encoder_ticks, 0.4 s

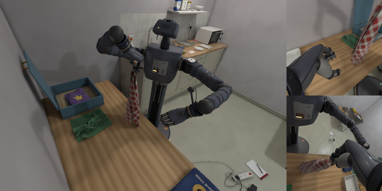R joints 112 28 -76 73 138 -101 -56, 470 -80 1316, 0 0 -100, -48 88 0, 0, tips 13 45 123, 22 49 125, 3 48 125, -12 47 122, -28 49 109. L joints 87 47 -78 77 126 -70 -9, 570 160 1127, -40 -39 -83, -69 72 0, 41, tips 15 -19 124, 21 -75 125, 4 -75 125, -13 -76 122, -28 -77 109. Torso joints 742. Base. Camera 1136 158 1690, -76 -20 -62, -32 94 9
3321,2363,1188,2876,3614,904,1413,0,13,45,123,22,49,125,3,48,125,-12,47,122,-28,49,109,3037,2584,1159,2926,3478,1250,1942,41,15,-19,124,21,-75,125,4,-75,125,-13,-76,122,-28,-77,109,742,0,0,2048

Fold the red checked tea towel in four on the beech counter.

3308,2377,1167,2905,3616,928,1393,0,21,83,98,18,24,112,5,34,117,-12,47,122,-28,49,109,3013,2538,1168,2859,3511,1229,1919,41,15,-19,124,21,-75,125,4,-75,125,-13,-76,122,-28,-78,109,740,0,0,2048
